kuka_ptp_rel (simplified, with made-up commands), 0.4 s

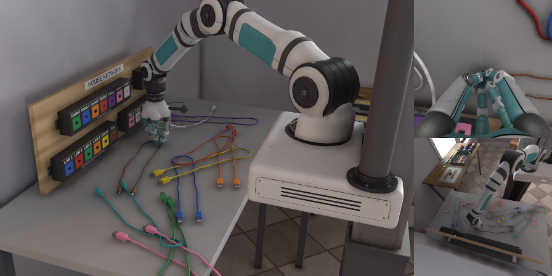R joints 32 67 63 -2 50 -80, 628 -366 19, -2 -2 -100, 65 76 -3, 0, tips 0 -8 148, 11 -4 148, 5 5 150, -6 6 151, -12 -4 149. Torso joints 731. Base. Camera -10 988 707, 29 -86 -41, -94 -33 3

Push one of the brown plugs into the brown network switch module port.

PTP_REL {A1 4.78, A2 -1.60, A3 3.36, A4 -0.12, A5 -1.90, A6 -4.64}
GRIP(10.9)
SET_thumb({thumb_x 0.0, thumb_y 10.2, thumb_z -5.8})
SET_index({index_x -14.1, index_y 4.6, index_z -10.0})
SET_middle({middle_x -9.4, middle_y -13.2, middle_z -10.5})
SET_ring({ring_x 9.9, ring_y -13.3, ring_z -10.5})
SET_little({little_x 13.2, little_y 3.6, little_z -9.8})
